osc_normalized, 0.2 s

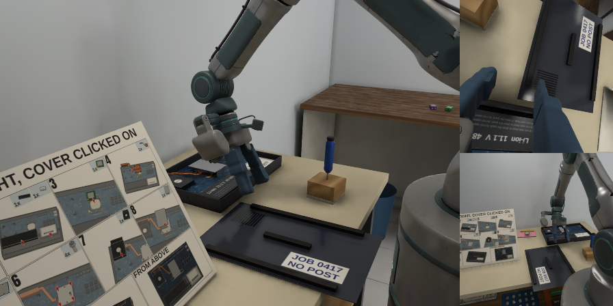R 496 58 55, -46 13 -88, -2 99 16, 68. Base. Camera 54 812 471, 51 -79 -35, -84 -54 -1

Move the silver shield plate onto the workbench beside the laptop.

[0.249, -0.154, 0.013, 0.000, -0.155, -0.031, -0.51, 0.000, 0.000, 0.000]
